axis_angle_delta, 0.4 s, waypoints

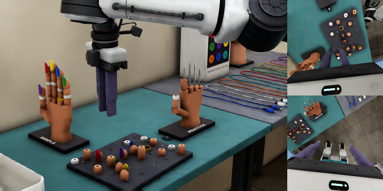R 370 45 348, 0 0 -100, 0 -100 0, 128. L 398 496 136, 1 -1 -100, -90 -43 0, 30. Camera -715 566 553, 94 -14 -32, -15 -99 0

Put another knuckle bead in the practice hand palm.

right position: 0.0 0.0 0.0; rotation: -0.72 -0.46 -0.52 0.1
left position: -5.0 8.4 -5.0; rotation: 0.08 0.05 -1.00 4.1
